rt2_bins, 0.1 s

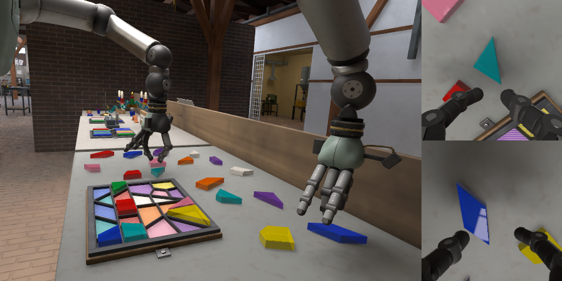R 653 -306 74, -4 -1 -100, -97 -23 4, 52, tips 0 -36 145, 23 102 129, 0 34 147, -23 102 129. L 475 216 69, -2 2 -100, 54 -84 -3, 19, tips 0 19 145, 23 -103 129, 0 -17 146, -23 -103 129. Base. Camera 155 -595 298, 54 82 -19, 84 -54 5

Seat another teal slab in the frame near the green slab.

0 128 128 128 128 128 128 149 128 128 128 128 128 128 128 128 128 128 128 128 129 130 125 128 128 145 197 128 131 128 128 128 128 128 125 128 128 128 128 128 128 128
